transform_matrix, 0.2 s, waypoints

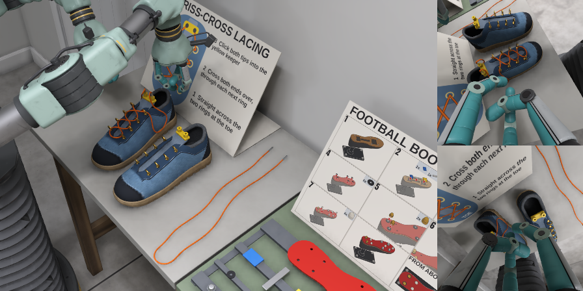R 641 -98 205, 10 2 -99, -73 -68 -9, 15, tips 0 24 112, 10 6 146, -10 6 146. L 506 52 167, 11 -61 -78, -94 -33 12, 21, tips 0 -28 101, 12 -7 146, -12 -7 147. Base. Camera 287 -1073 1000, 31 65 -70, 90 -43 0
right matrix: 0.678 -0.728 0.103 0.641 -0.733 -0.680 0.023 -0.098 0.053 -0.091 -0.994 0.205; gripper: 0.015; thumb: 0.000 0.024 0.112; index: 0.010 0.006 0.146; middle: -0.010 0.006 0.146
left matrix: 0.331 -0.937 0.115 0.506 -0.720 -0.329 -0.611 0.052 0.610 0.120 -0.784 0.167; gripper: 0.021; thumb: 0.000 -0.028 0.101; index: 0.012 -0.007 0.146; middle: -0.012 -0.007 0.147
base: 0.000 0.000 0.000

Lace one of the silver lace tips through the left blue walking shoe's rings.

right matrix: 0.570 -0.790 0.226 0.677 -0.820 -0.566 0.088 -0.154 0.059 -0.236 -0.970 0.189; thumb: 0.000 0.024 0.114
left matrix: 0.450 -0.892 -0.031 0.498 -0.787 -0.380 -0.486 0.040 0.422 0.243 -0.873 0.182; gripper: 0.022; thumb: 0.000 -0.029 0.103; middle: -0.013 -0.007 0.147
